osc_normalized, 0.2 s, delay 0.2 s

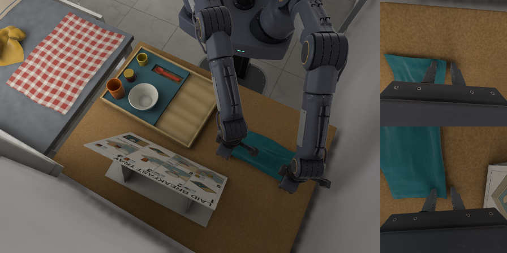R 563 151 796, -1 0 -100, 99 -12 -1, 30. L 592 381 796, 0 0 -100, 99 -13 0, 30. Base. Camera 879 165 1792, -33 -17 -93, -38 92 -3

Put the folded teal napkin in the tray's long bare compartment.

[0.000, 0.002, -0.010, 0.000, 0.000, 0.000, 0.45, 0.002, -0.001, -0.009, 0.000, 0.000, 0.000, 0.45, 0.000, 0.000, 0.000]
